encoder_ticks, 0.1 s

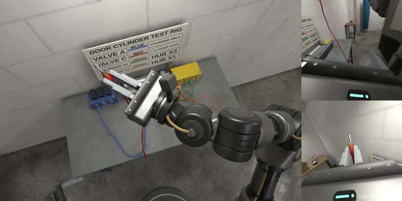R joints 137 44 -82 100 -56 -17 -49, 603 -209 1655, 93 36 -3, 36 -93 1, 13. L joints 64 42 -51 101 -49 46 -136, 488 94 1242, -27 -96 -10, -91 28 -30, 110. Torso joints 841. Base. Camera 388 -160 2052, 28 -20 -94, -62 -79 -1
3609,2549,1114,3191,1415,1857,1493,13,2771,2530,1473,3195,1486,2568,496,110,841,0,0,2048

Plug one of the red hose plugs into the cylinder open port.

3608,2525,1126,3157,1469,1819,1465,0,2772,2530,1473,3194,1486,2568,496,110,841,0,0,2048
